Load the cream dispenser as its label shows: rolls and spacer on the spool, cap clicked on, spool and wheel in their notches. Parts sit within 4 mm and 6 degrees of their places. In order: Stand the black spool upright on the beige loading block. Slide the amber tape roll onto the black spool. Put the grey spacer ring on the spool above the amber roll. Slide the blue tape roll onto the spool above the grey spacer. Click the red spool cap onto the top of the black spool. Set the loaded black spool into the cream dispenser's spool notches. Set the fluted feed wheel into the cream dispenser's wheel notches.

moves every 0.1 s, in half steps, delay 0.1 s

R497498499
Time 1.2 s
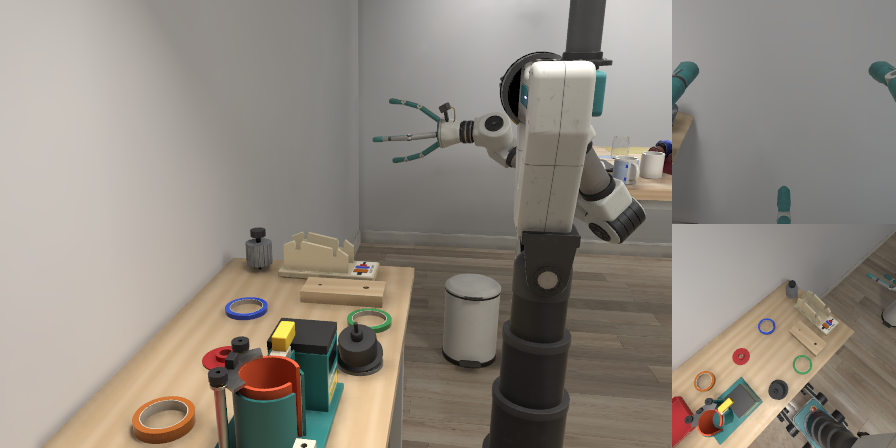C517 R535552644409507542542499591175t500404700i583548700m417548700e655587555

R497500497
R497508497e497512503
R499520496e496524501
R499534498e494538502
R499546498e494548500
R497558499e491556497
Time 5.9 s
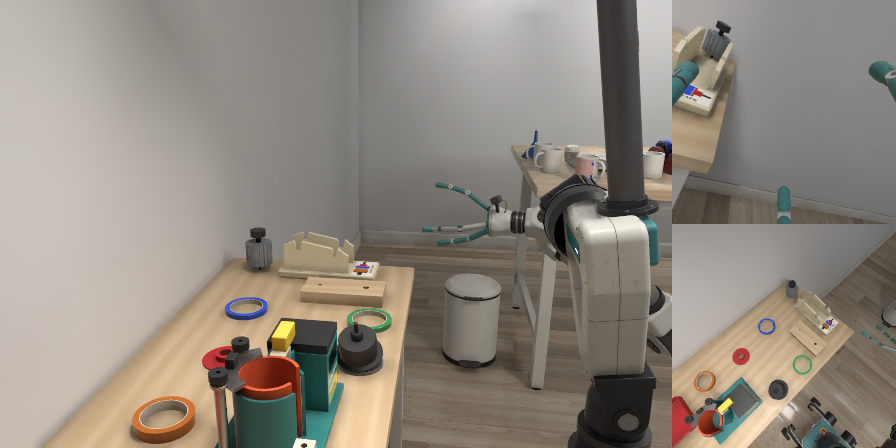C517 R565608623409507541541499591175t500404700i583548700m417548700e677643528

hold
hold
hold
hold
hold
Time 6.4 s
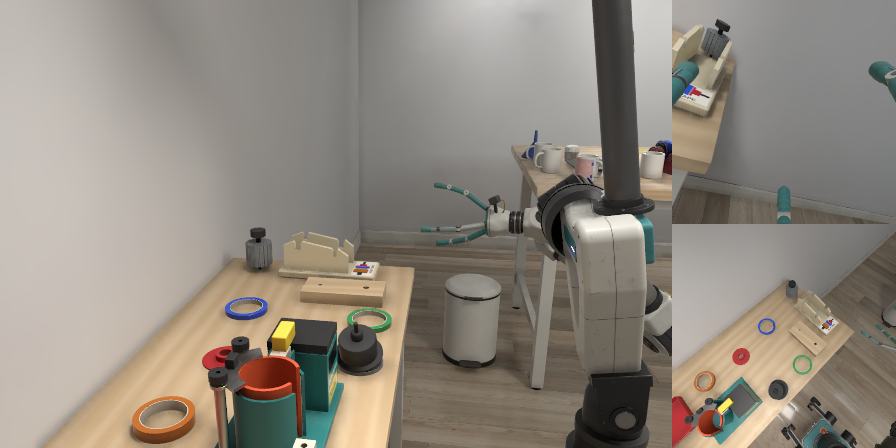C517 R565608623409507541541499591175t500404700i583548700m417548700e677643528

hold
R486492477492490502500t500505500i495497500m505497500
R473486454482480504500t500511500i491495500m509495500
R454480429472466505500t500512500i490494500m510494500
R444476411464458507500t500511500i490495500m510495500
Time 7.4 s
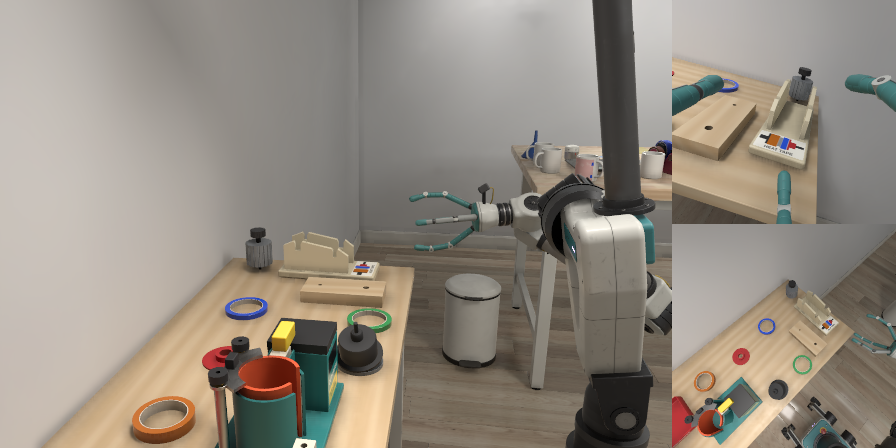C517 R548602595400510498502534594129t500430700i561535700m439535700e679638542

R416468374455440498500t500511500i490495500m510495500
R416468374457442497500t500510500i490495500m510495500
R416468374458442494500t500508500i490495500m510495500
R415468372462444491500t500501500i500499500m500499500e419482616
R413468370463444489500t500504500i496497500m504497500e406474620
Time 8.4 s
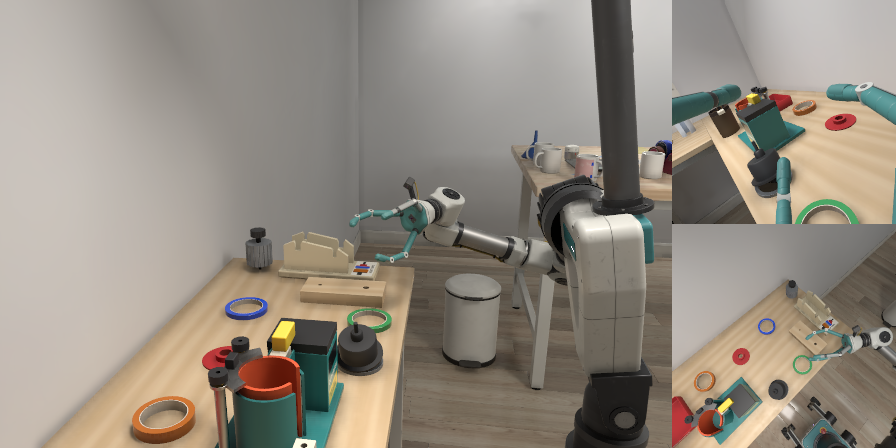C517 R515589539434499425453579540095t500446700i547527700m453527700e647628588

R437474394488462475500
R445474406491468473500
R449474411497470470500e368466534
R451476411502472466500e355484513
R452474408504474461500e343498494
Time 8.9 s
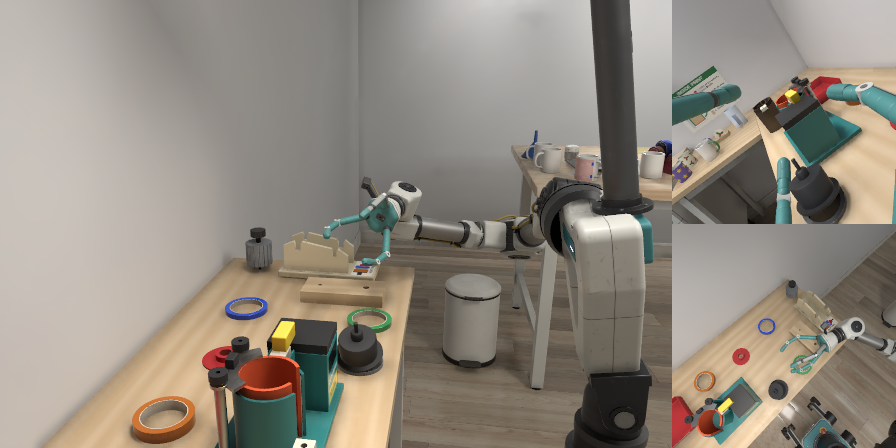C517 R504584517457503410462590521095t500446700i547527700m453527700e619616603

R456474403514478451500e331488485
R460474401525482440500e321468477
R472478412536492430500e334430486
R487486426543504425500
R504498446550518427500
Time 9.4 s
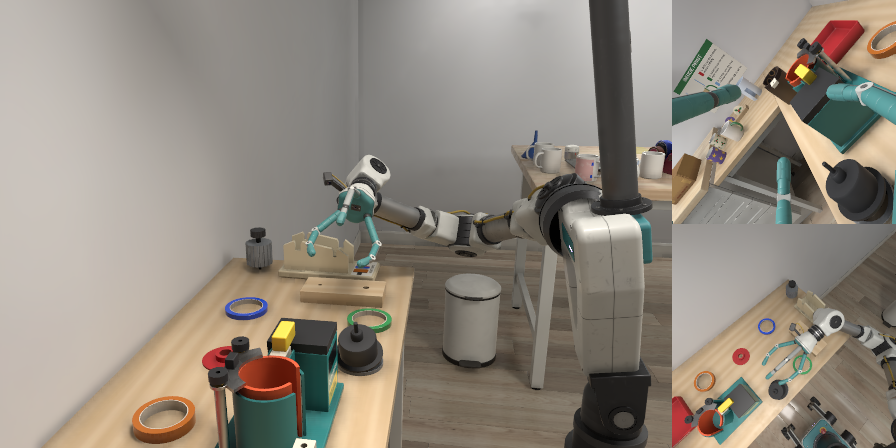C517 R497582499476529407495595531095t500446700i547527700m453527700e585612600

R519510460555530434500
R531524473557542442500
R539538479558552452500
R551558482557560469500
R557574482555566489500
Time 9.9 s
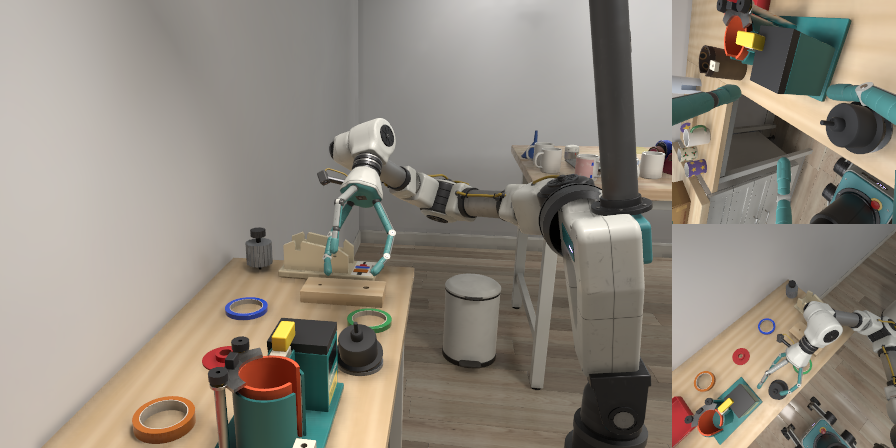C517 R502589493477570432542570558095t500446700i547527700m453527700e567588600

R558588479548562512500
R553590477541552531500
R543580476529538539500
R531562478520524538500
R518536484511512528500
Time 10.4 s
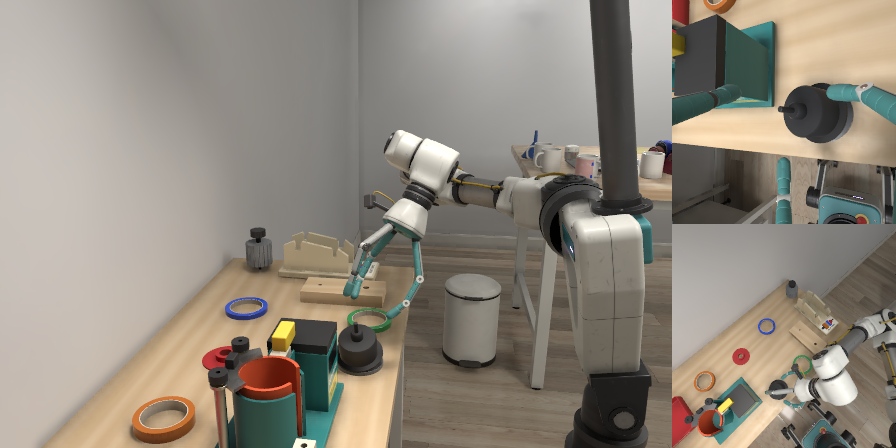C517 R510607492448580469557559557095t500446700i547527700m453527700e560576598

hold
R505504494
hold
hold
hold
hold
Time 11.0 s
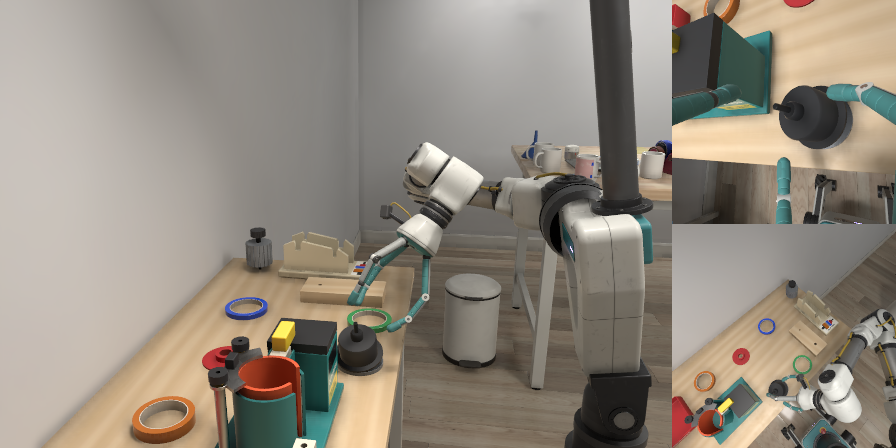C517 R512611491440575473553562558095t500446700i547527700m453527700e557576596

hold
R503496495
hold
R503496495
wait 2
R491510492503502497500
R481524487506502494500
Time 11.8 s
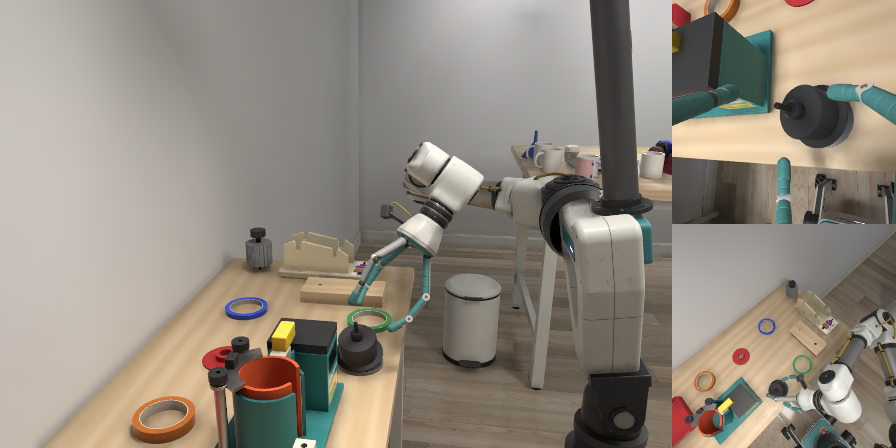C517 R512610491440576473553562558095t500446700i547527700m453527700e557576596

R469542483507502489500
R465550482507502489500
R468552485506502492500
R475546487
R482540489
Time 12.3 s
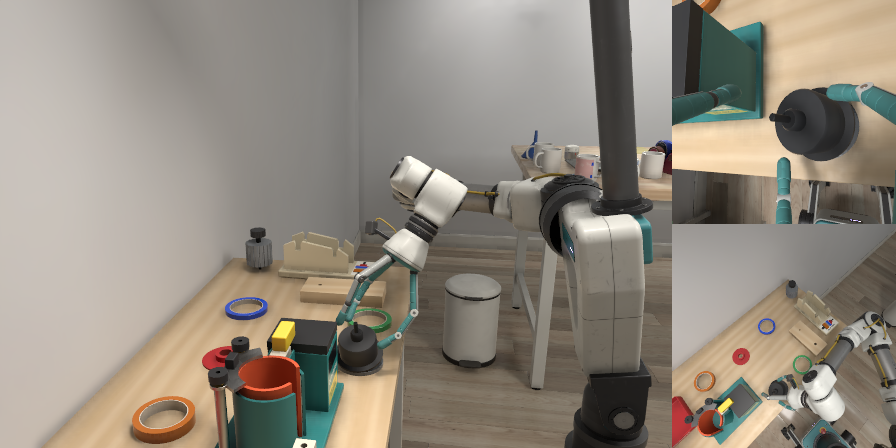C517 R506619488445580477557556559095t500446700i547527700m453527700e551580591

R487532492t500503500i498499500m502499500
R492522494i496498500m504498500
R497512499t500514498i482490498m518490498
R502504499t500502500i497499500m503499500
R504500499t500510499i488493499m512493499
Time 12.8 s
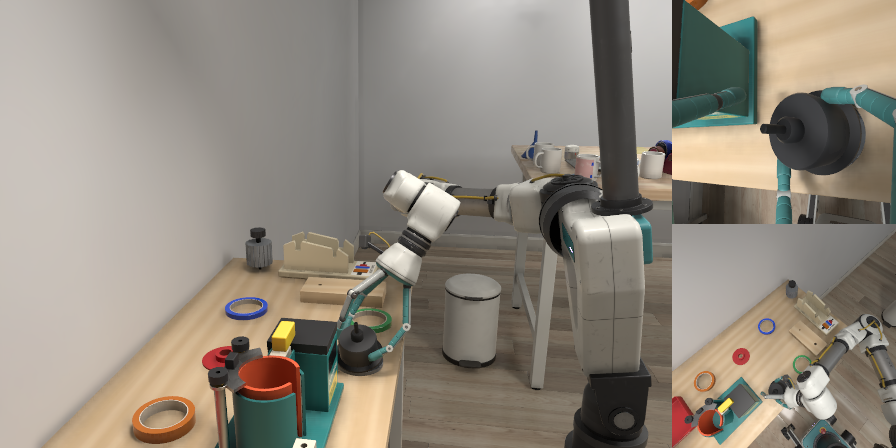C517 R504625487445580478558556560078t500455699i540522699m460522699e551584590

Rt500495501i503504500m497504500
Rt500502500i500502500m500502500
Ri497501500m503501500
hold
Ri496498500m505498500
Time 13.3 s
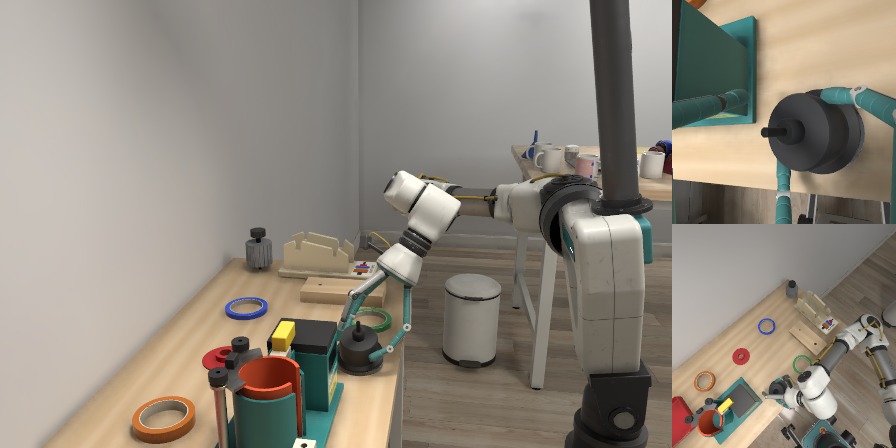C517 R504625488445580478558556560079t500456699i541523700m459523700e551584590

Ri496498500m505498500
Ri495498500m506498500
hold
Ri494498499m506498499
Ri493498499m507498499
hold
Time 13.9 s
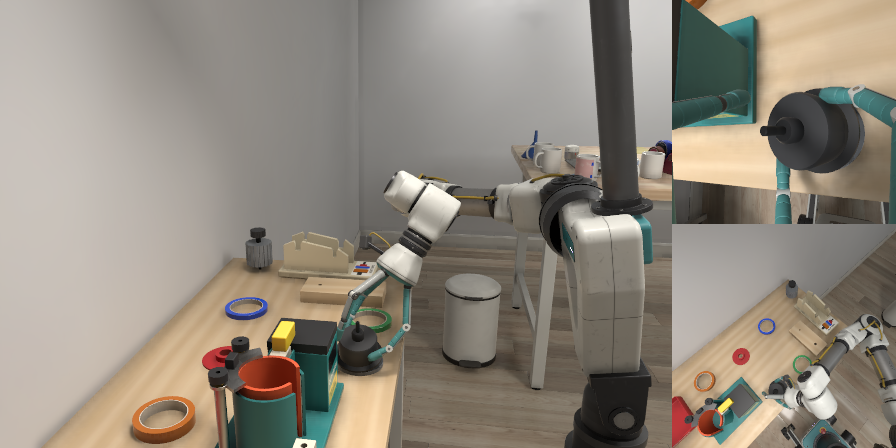C517 R504625488445580478558556560078t500456699i540522700m460522700e551584590

Ri492499499m508499499
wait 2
R502480499500502500500i491498499m509498499
R502462506
R505444528496506501500i490498499m510498499e530466528
R509436554494510500500
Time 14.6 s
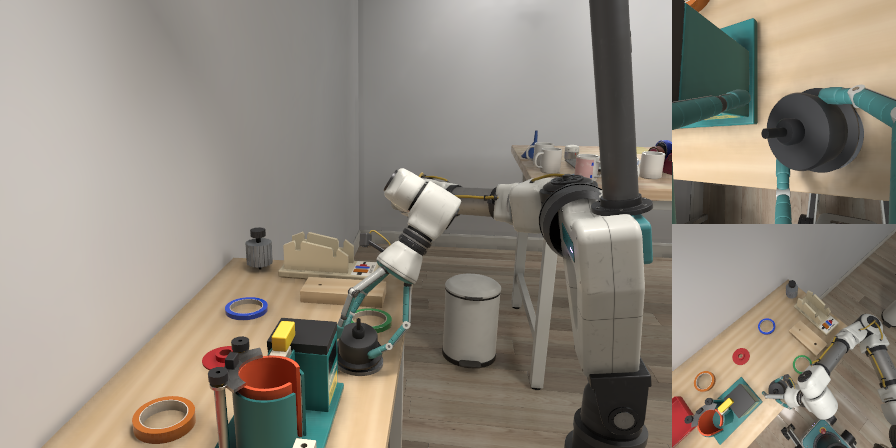C517 R504623488445580478558556559077t500456699i540522699m460522700e551583590

R514436590490514501500m511498499
R517440614488516502500i489498499
R520448634488518502500
R520456641489518504500i488498499m512498499
R521466644489520504500
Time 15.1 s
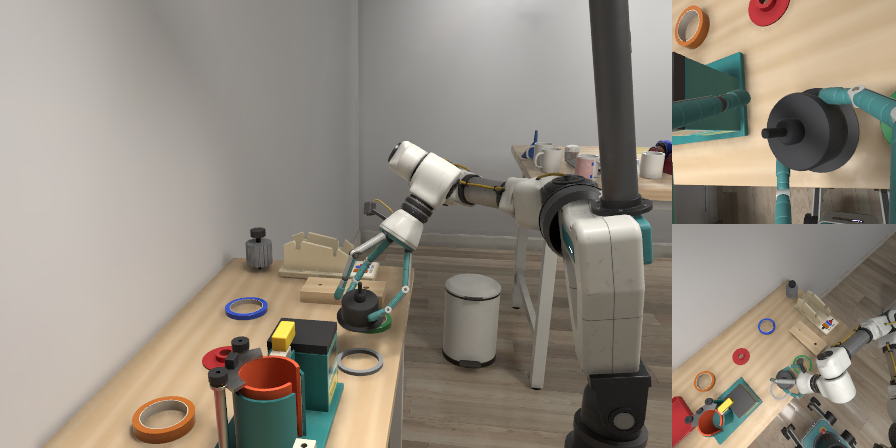C517 R505612506442579478562560550077t500456699i540522699m460522700e570577604

R521472644489520504500i487498499
R521480646486520502500m513498498
R520484647486518502500i487498499
R518492650486518502500m514498498
R519500645489518504500i486497499
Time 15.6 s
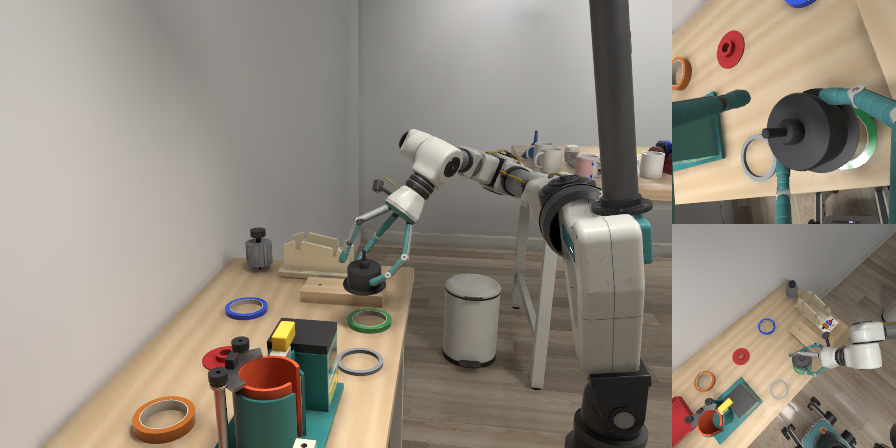C517 R509606536438576479567565535077t500456699i540522700m460522699e611573614

R518512635489520504500m514498498
R517522618489518504500i485497498e627458470
R511534589490516503500m515498498
R508538558494512502500i484497498
R505530530
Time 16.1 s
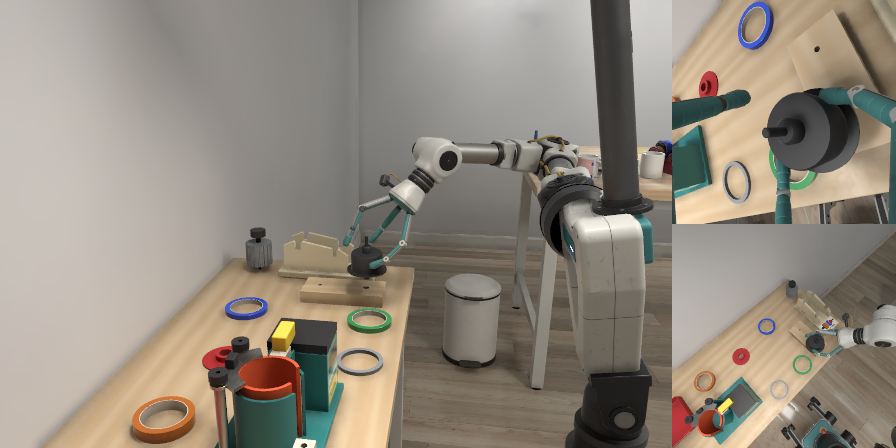C517 R511609562434572480569569521077t500456699i540522700m461522699e641564611

Rm516498498
Ri483497498
R501498497500500500500
Rm517498498
Ri482497497
hold
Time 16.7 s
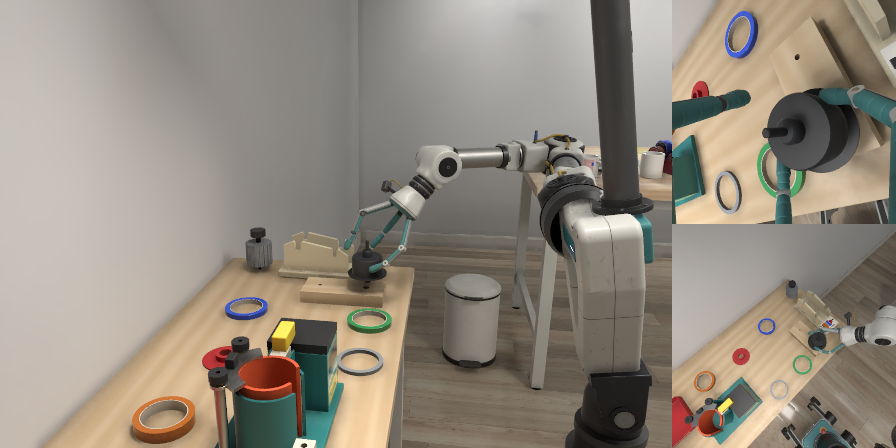C517 R512613566433572481570569518077t500456699i540522700m461522699e644563609

Ri481496497m517497498
Rm518497498
R499496496
Ri481497497m519497498
hold
Ri480496497
Rm520496498
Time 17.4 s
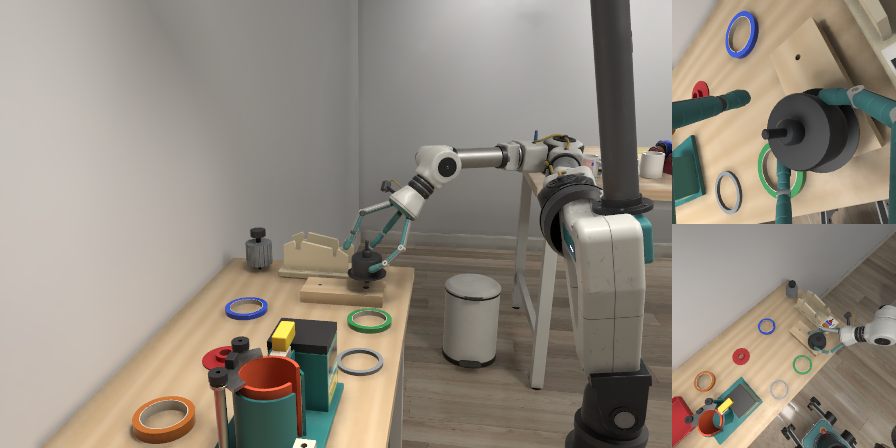C517 R511613566433572481570569518077t500456699i539522700m460523700e644563610

hold
Rm521496497
R501500497i479497497
R497506499498500501500
R498512501497500499500m522496497
R498514501
R499510498m522495496
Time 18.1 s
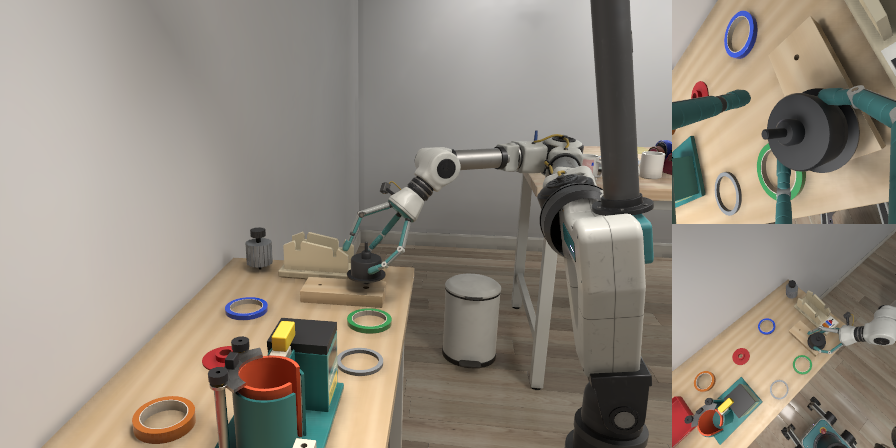C517 R511615567433572480570569517077t500456699i539522700m461522700e643563610

Ri478496496
Rm523495496
hold
Ri477496496
Rm523495496
Rm524495496
R501500497
R501504496503500501500i476496496
R501510497
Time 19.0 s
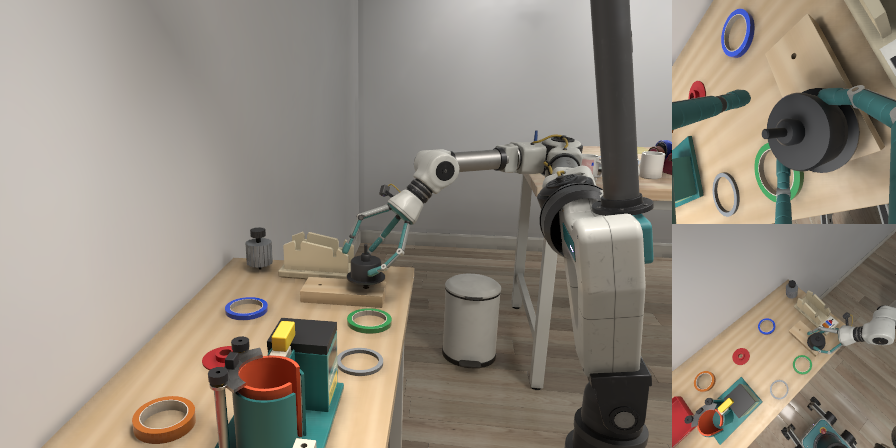C517 R511616567434572480570569517076t500456699i539522699m461522700e643563610

R501518496m525495495
R501530497
R503538497i475496496
R503530497
Rm525496496
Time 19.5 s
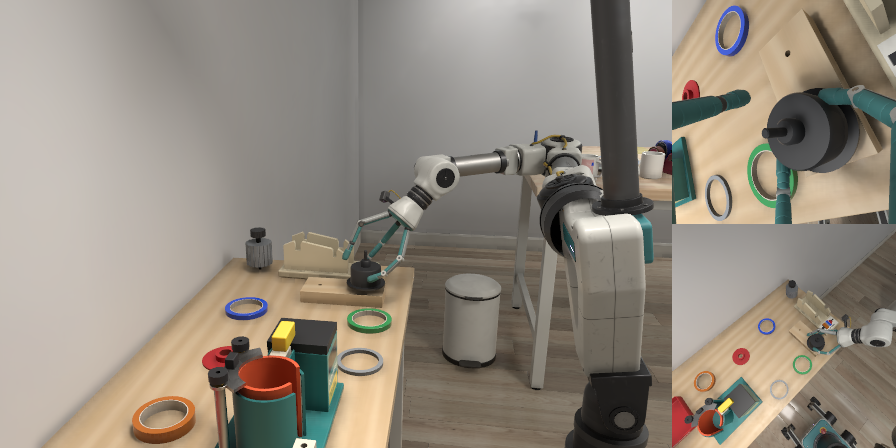C517 R511621567433572481570569518076t500456699i539522699m461522699e643563610

Ri474496496m526496496
hold
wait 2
Rt500497500i476498496m523498496
Rt500491500i482502497m518501497
Rt500488500i487505498m513504498
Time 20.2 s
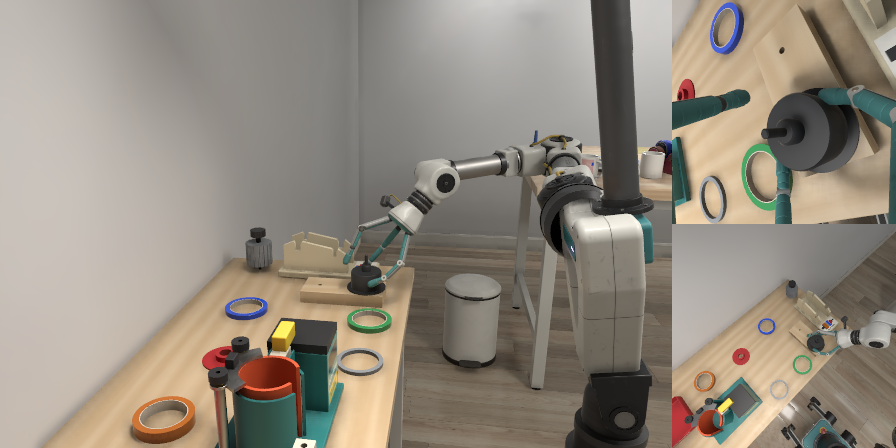C517 R511623567433572481570569518077t500455699i539522699m461522699e643563610

Ri489506498m511505498
Ri490506499m510506499
R501500497i492506499m508506499
Ri494506500m506506500
Ri495507500m504506500
Ri497507500m503506500
Ri499506500m501506500
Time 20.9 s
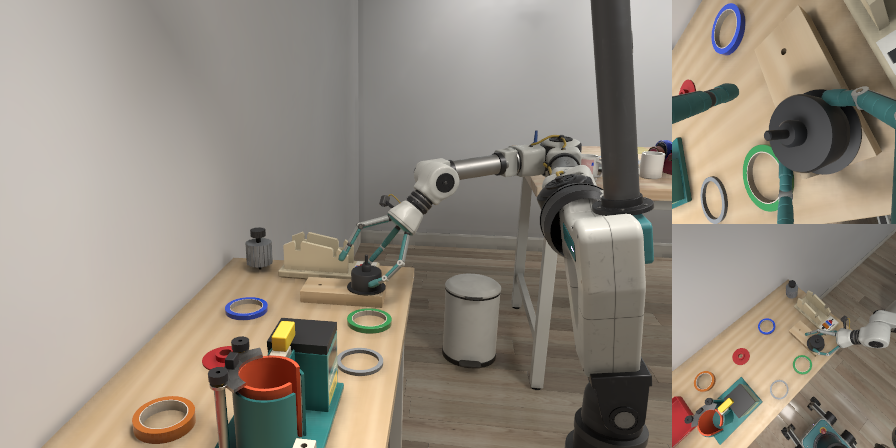C517 R511622567433572481570570518089t500444699i540526699m460526699e643563610

Ri500505500m500505500
Ri501503500m499504500
Ri502502500m498502500
Ri503502500m497502500
Ri506497500m495498500
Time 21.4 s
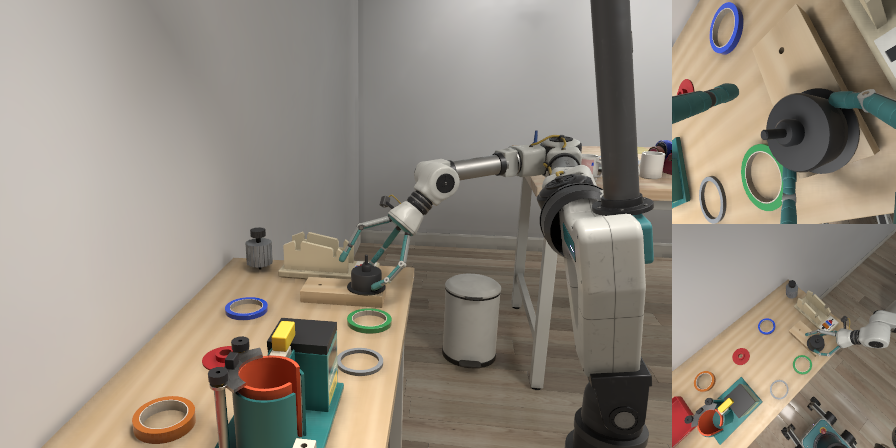C517 R511623567433572481570569518096t500444699i542533699m457532699e643563610

Ri506496500m494496500
Ri505496500
Ri502498500
hold
hold
R512478498
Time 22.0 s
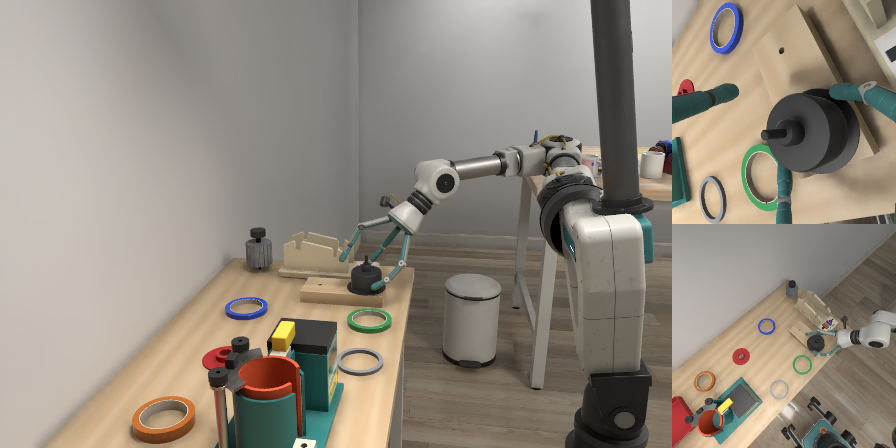C517 R511623567433572481570569518100t500444699i549528699m451528699e643563610

R521456500t500497500i502501500m498501500
R523428495500498500500t500492500i507504500m493504500
R511410482500496500500t500488500i511506500m489506500
R485404454500494500500
R460408427499492503500
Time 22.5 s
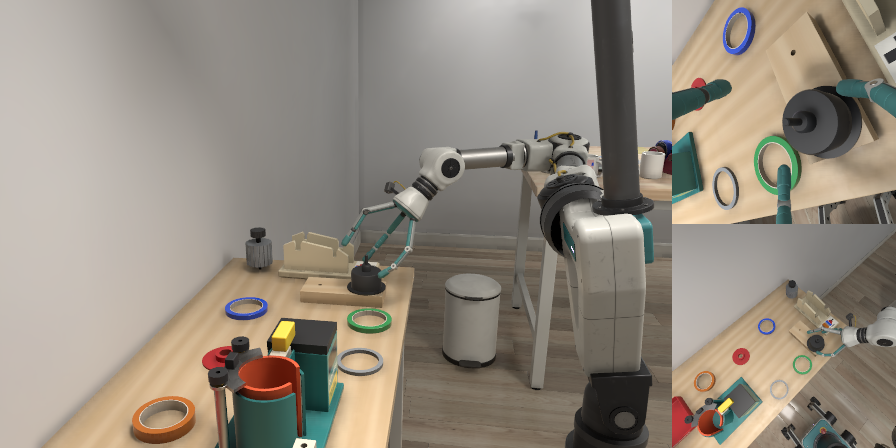C517 R514612566434572480570569519119t500434699i557533699m443533699e646561609

R438420404499490503500
R426432393499490503500t500499500
R417446386501490502500
R415454384501492502500e316546510
R412462383501492502500e317530493
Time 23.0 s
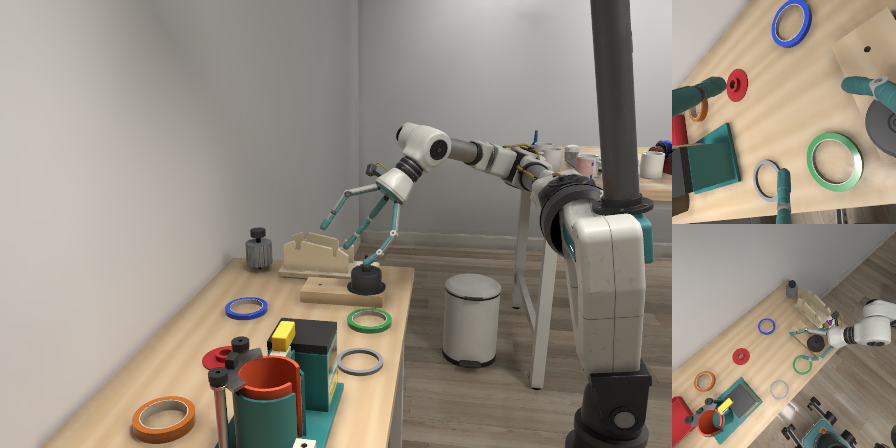C517 R501598547434571475568570523125t500431699i560534699m440534699e621571614

R412468383499492503500
R410472382499492504500
R410478382501492504500
R410480382501492504500
R410482382501492502500
